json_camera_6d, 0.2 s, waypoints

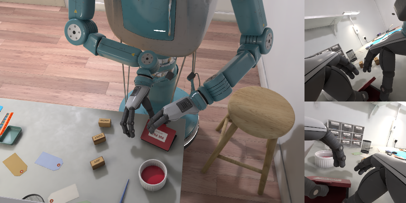R -31 86 890, 23 95 22, -72 32 -62, 85, tips 16 -3 125, 21 97 125, 4 97 125. L 16 76 860, -54 59 60, 65 -17 75, 44, tips 15 -17 124, 21 -76 125, 4 -76 125. Camera 755, 1 -66 -75
{"right": {"position": [-0.031, 0.086, 0.890], "rotation": [0.658, 0.018, -0.753, -0.717, 0.319, -0.619], "gripper": 0.085, "thumb": [0.016, -0.003, 0.125], "index": [0.021, 0.097, 0.125], "middle": [0.004, 0.097, 0.125]}, "left": {"position": [0.016, 0.076, 0.860], "rotation": [-0.537, -0.793, 0.289, 0.646, -0.166, 0.745], "gripper": 0.044, "thumb": [0.015, -0.017, 0.124], "index": [0.021, -0.076, 0.125], "middle": [0.004, -0.076, 0.125]}}

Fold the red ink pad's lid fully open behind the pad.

{"right": {"position": [-0.032, 0.088, 0.893], "rotation": [0.670, 0.015, -0.743, -0.707, 0.319, -0.631], "gripper": 0.086, "thumb": [0.012, -0.004, 0.124], "index": [0.021, 0.097, 0.125], "middle": [0.004, 0.097, 0.125]}, "left": {"position": [0.016, 0.076, 0.860], "rotation": [-0.530, -0.797, 0.291, 0.651, -0.161, 0.742], "gripper": 0.041, "thumb": [0.015, -0.019, 0.124], "index": [0.021, -0.073, 0.125], "middle": [0.004, -0.074, 0.125]}}
